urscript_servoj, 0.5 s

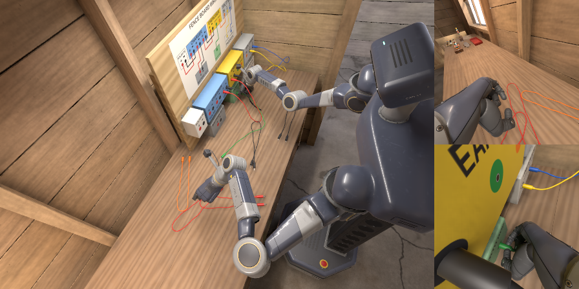R joints 17 61 25 27 -19 -60 73, 705 -438 43, 47 45 -76, 6 -87 -48, 0, tips 16 38 105, 18 60 109, 6 45 63, -10 43 56, -22 42 51. L joints 50 82 -94 103 37 -93 135, 554 278 180, 42 -13 -90, -29 -96 0, 11, tips 17 -29 107, 17 -65 108, 6 -43 74, -10 -41 66, -22 -39 59. Torso joints 637. Base. Camera 199 532 1047, 37 -46 -81, -88 -44 -16
servoj([0.3012, 1.0727, 0.4426, 0.4796, -0.3266, -1.0555, 1.2811]) # right
rq_move(255) # right
set_thumb([0.016, 0.038, 0.105]) # right
set_index([0.018, 0.060, 0.109]) # right
set_middle([0.006, 0.045, 0.063]) # right
set_ring([-0.010, 0.043, 0.056]) # right
set_little([-0.022, 0.042, 0.051]) # right
servoj([0.8803, 1.4304, -1.6376, 1.7954, 0.6509, -1.6148, 2.3499]) # left
rq_move(227) # left
set_thumb([0.017, -0.029, 0.107]) # left
set_index([0.017, -0.065, 0.108]) # left
set_middle([0.006, -0.043, 0.074]) # left
set_ring([-0.010, -0.041, 0.066]) # left
set_little([-0.022, -0.039, 0.059]) # left
set_torso([0.637])
set_base([0.000, 0.000, 0.0000])

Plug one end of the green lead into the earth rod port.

servoj([0.2963, 1.0305, 0.4522, 0.5589, -0.3020, -1.0746, 1.2416]) # right
set_thumb([0.022, 0.064, 0.085]) # right
set_index([0.026, 0.029, 0.083]) # right
set_ring([-0.011, 0.044, 0.056]) # right
set_little([-0.021, 0.042, 0.052]) # right
servoj([0.8832, 1.4308, -1.6376, 1.8023, 0.6500, -1.6178, 2.3529]) # left
rq_move(228) # left
set_index([0.017, -0.066, 0.108]) # left
set_middle([0.006, -0.043, 0.073]) # left
set_little([-0.021, -0.040, 0.058]) # left
set_base([0.001, 0.000, 0.0025])
